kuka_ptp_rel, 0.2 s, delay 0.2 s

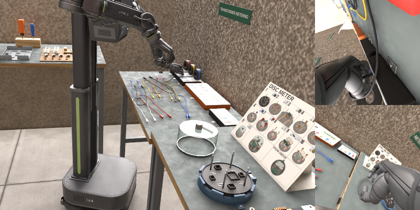R joints 31 109 -38 136 76 -42 36, 393 -344 357, 1 0 -100, 99 17 0, 12, tips 14 22 91, 14 56 91, 5 37 63, -8 34 56, -18 33 50. L joints 40 63 -116 55 -97 -59 123, 445 537 50, 82 42 -39, -49 87 -7, 0, tips 12 -32 90, 15 -49 93, 6 -38 53, -9 -36 47, -18 -35 43. Torso joints 865. Base. Camera 536 -1634 731, -11 91 -40, 98 16 8

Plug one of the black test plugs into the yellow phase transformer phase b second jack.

R: PTP_REL {A1 0.06, A2 0.13, A3 -0.07, A4 0.11, A5 -0.02, A6 0.08, A7 0.07}
R: GRIP(11.8)
L: PTP_REL {A1 0.20, A2 0.37, A3 0.03, A4 0.55, A5 -0.08, A6 0.13, A7 -0.19}
L: SET_thumb({thumb_x -1.2, thumb_y 9.5, thumb_z 6.6})
L: SET_index({index_x -1.8, index_y -8.0, index_z 7.4})
L: SET_ring({ring_x 0.1, ring_y -1.1, ring_z -0.9})
